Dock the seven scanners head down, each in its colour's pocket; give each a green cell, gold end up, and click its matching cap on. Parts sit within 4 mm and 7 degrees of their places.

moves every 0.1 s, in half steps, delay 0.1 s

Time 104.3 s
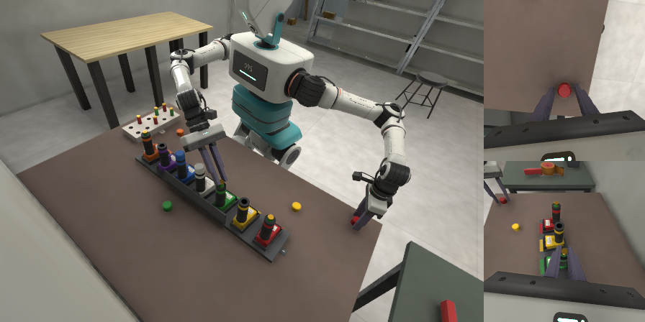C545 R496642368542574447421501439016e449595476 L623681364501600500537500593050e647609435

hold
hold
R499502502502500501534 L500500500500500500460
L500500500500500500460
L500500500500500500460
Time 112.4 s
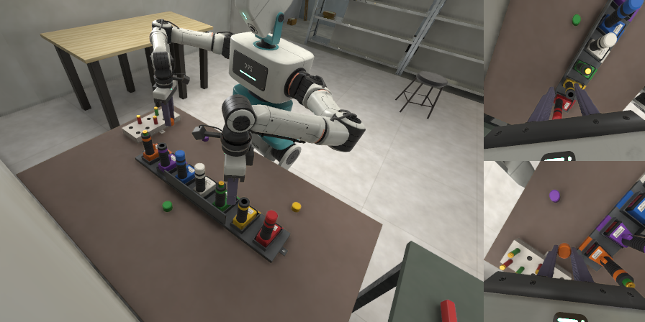C545 R433654460500600500487500401033e418587533 L501632351501600500494500600050e570584370

R481436453500498500500 L420558528500462500500
R478442449e516468454 L420564528499462502500
R477452442 L421564526499464502500
R472466433 L422564527499464502500
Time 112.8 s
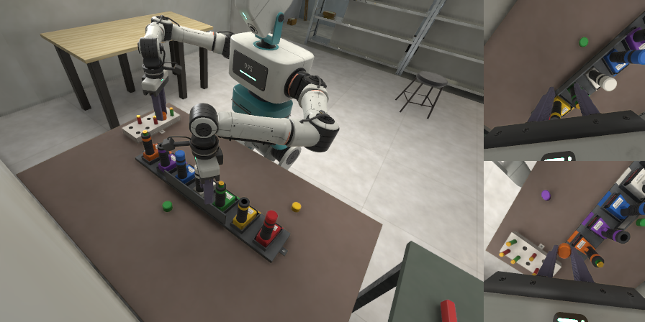C545 R429640449500600500488500401033e420580523 L483644357501600500465500594050e555588371

R469484427 L422564527499462502500
R470500425 L422566529499462502500
R472510431 L420564528499462502500
R477510447 L421564526499462502500
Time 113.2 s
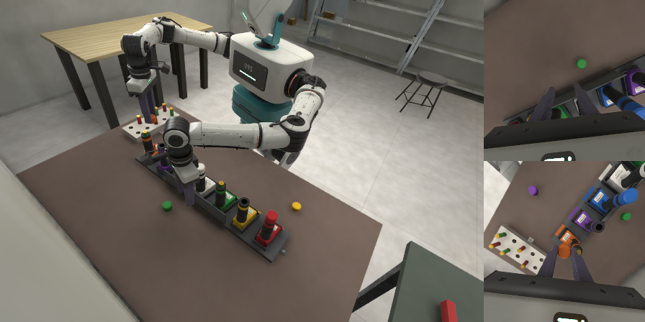C545 R422636432501600501488501401033e428579504 L463660364501600500437500578050e534595378

R483508467 L428558525499466502500
R492504485 L446544520499474502500
L465528512499484502500
L485512504
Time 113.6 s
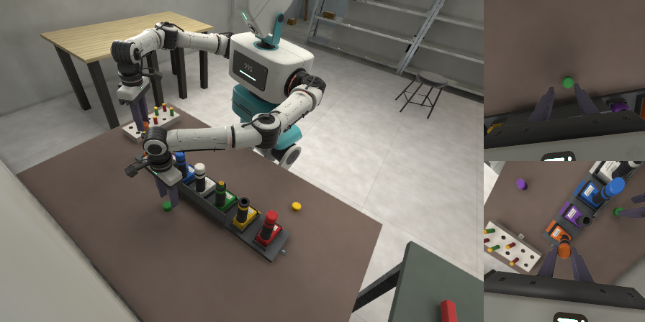C545 R419637426500600500488500401033e430580499 L450671369501600501422500563050e523599385

hold
L501498498499500502500
hold
L500500500
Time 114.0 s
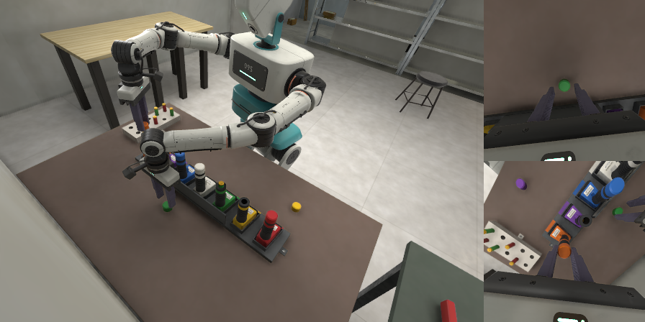C545 R420637426500600500488500401033e430580500 L448672369500600500420500560050e521600387

R500504500 L500508500
R497514501 L498530499
R497522501 L498546499501500498500
R497524501 L500542500
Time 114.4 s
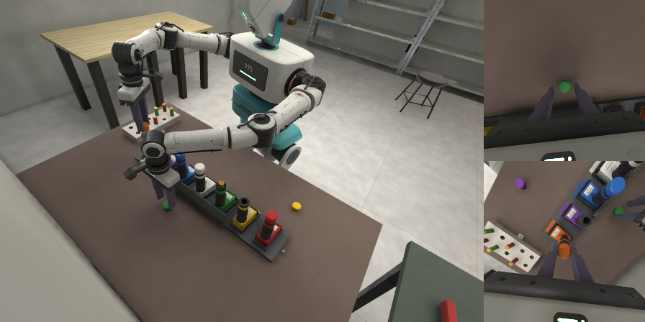C545 R419639426500600500488500401033e430581500 L448676369500600500420500560050e520603388

R500524500 L500526500
R500522500
R500524500
R500528500
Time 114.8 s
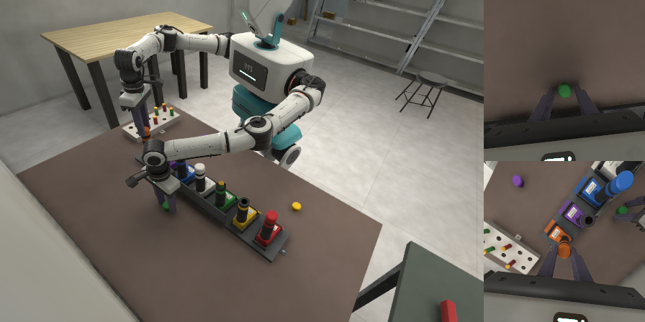C545 R419643426500600500488500401033e429583500 L448681369501600501420500560050e520605388

R500538500 L498502499
hold
R499522502
R499494502
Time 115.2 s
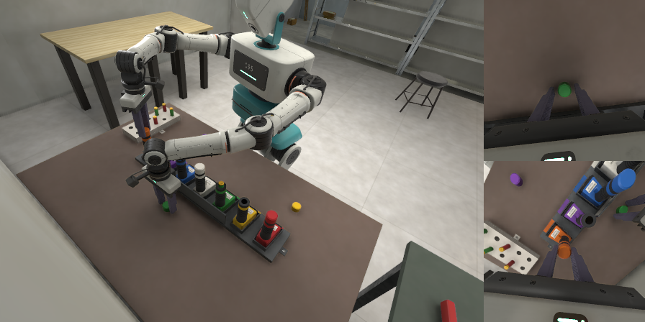C545 R419644426499600499488499401033e429583500 L448681369500600500420500560050e520605388

R499474502
R500472500
hold
hold
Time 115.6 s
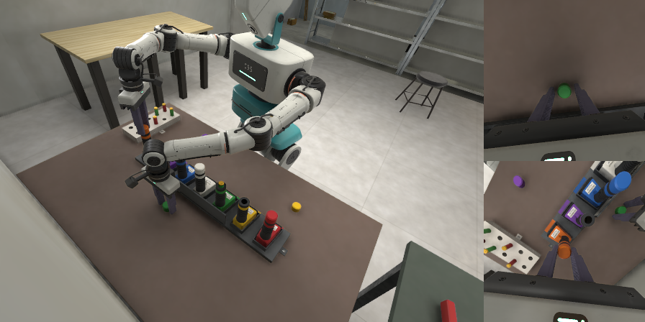C545 R419641426500600500488500401033e429582500 L448681369500600500420500560050e520605388

R500498500
hold
R500502500
R500518500
R500528500
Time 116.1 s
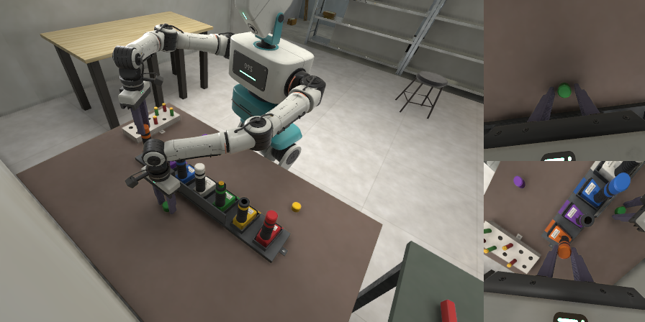C545 R419641426500600500488500401033e429582500 L448681369500600500420500560050e520605388

hold
hold
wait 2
R500504500500500500518 L500500500500500500460
L500500500500500500460
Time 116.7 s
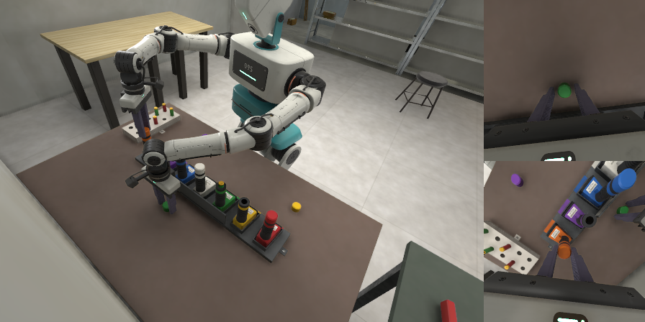C545 R419644426500600500488500401033e429583500 L448681369500600500420500560050e520605388

L500500500500500500460
hold
hold
L500500500500500500466
